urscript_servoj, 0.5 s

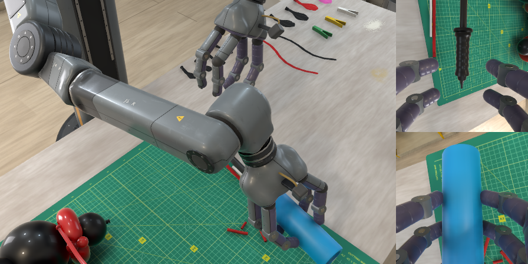R joints 57 26 -33 50 -131 69 -71, 896 -244 102, 47 17 -87, -18 -94 -29, 42, tips 22 -31 175, 22 31 175, -22 30 175, -22 -29 175. L joints 51 14 -49 104 63 -93 150, 617 -134 209, 7 -49 -87, -14 -87 48, 59, tips 22 39 176, 22 -39 175, -22 -39 176, -22 39 176. Torso joints 584. Camera 1028 -659 757, -47 51 -72, 74 68 0
servoj([0.9975, 0.4566, -0.5720, 0.8739, -2.2801, 1.1964, -1.2391]) # right
rq_move(184) # right
set_thumb([0.022, -0.031, 0.175]) # right
set_index([0.022, 0.031, 0.175]) # right
set_middle([-0.022, 0.030, 0.175]) # right
set_ring([-0.022, -0.029, 0.175]) # right
servoj([0.8929, 0.2521, -0.8616, 1.8098, 1.0909, -1.6152, 2.6208]) # left
rq_move(156) # left
set_thumb([0.022, 0.039, 0.176]) # left
set_index([0.022, -0.039, 0.175]) # left
set_middle([-0.022, -0.039, 0.176]) # left
set_ring([-0.022, 0.039, 0.176]) # left
set_torso([0.584])

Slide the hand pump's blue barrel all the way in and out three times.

servoj([1.1255, 0.2968, -0.6924, 0.5598, -2.4679, 1.0230, -1.2575]) # right
rq_move(209) # right
set_thumb([0.022, -0.004, 0.164]) # right
set_index([0.023, -0.008, 0.158]) # right
set_middle([-0.021, -0.007, 0.159]) # right
set_ring([-0.022, 0.007, 0.159]) # right
servoj([0.8940, 0.2502, -0.8633, 1.8097, 1.0901, -1.6168, 2.6223]) # left
rq_move(128) # left
set_thumb([0.022, 0.048, 0.176]) # left
set_index([0.022, -0.047, 0.175]) # left
set_middle([-0.022, -0.047, 0.176]) # left
set_ring([-0.022, 0.047, 0.176]) # left
